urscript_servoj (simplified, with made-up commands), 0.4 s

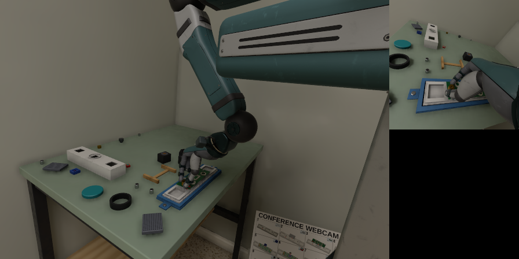R joints -17 83 136 -81 29, 325 111 837, 5 32 -95, 99 -10 1, 7, tips 15 30 124, 16 61 125, 7 43 67. Torso joints 837. Base. Camera -107 387 1133, 79 -55 -26, -55 -83 8
servoj([-0.2935, 1.4432, 2.3796, -1.4076, 0.5035])
rq_move(235)
set_thumb([0.015, 0.030, 0.124])
set_index([0.016, 0.061, 0.125])
set_middle([0.007, 0.043, 0.067])
set_torso([0.837])
set_base([0.000, 0.000, 0.0000])

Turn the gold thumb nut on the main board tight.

servoj([-0.3905, 1.3690, 2.3921, -1.3178, -0.3567])
rq_move(237)
set_thumb([0.014, 0.030, 0.124])
set_base([0.000, 0.000, 0.0003])
